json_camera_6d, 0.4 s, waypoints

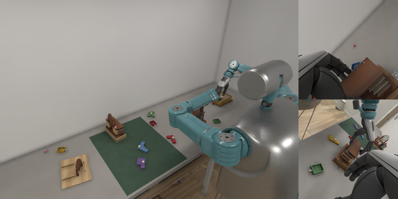R 510 -29 1387, 0 86 51, -82 29 -49, 49, tips 15 15 124, 21 79 126, 4 79 125. L 310 91 1291, 0 84 54, 53 46 -72, 52, tips 15 -18 124, 21 -89 128, 4 -81 126. Base. Camera 844, 1 -86 -51
{"right": {"position": [0.510, -0.029, 1.387], "rotation": [0.570, 0.420, -0.707, -0.822, 0.287, -0.492], "gripper": 0.049, "thumb": [0.015, 0.015, 0.124], "index": [0.021, 0.079, 0.126], "middle": [0.004, 0.079, 0.125]}, "left": {"position": [0.310, 0.091, 1.291], "rotation": [0.848, -0.282, 0.449, 0.530, 0.456, -0.715], "gripper": 0.052, "thumb": [0.015, -0.018, 0.124], "index": [0.021, -0.089, 0.128], "middle": [0.004, -0.081, 0.126]}, "base": [0.000, 0.000, 0.000]}

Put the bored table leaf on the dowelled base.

{"right": {"position": [0.511, -0.029, 1.387], "rotation": [0.562, 0.423, -0.710, -0.827, 0.283, -0.486], "gripper": 0.049, "thumb": [0.015, 0.015, 0.124], "index": [0.021, 0.079, 0.126], "middle": [0.004, 0.079, 0.125]}, "left": {"position": [0.310, 0.100, 1.296], "rotation": [0.848, -0.281, 0.449, 0.530, 0.456, -0.715], "gripper": 0.037, "thumb": [0.015, -0.020, 0.124], "index": [0.021, -0.089, 0.128], "middle": [0.004, -0.077, 0.125]}, "base": [0.000, 0.001, 0.000]}
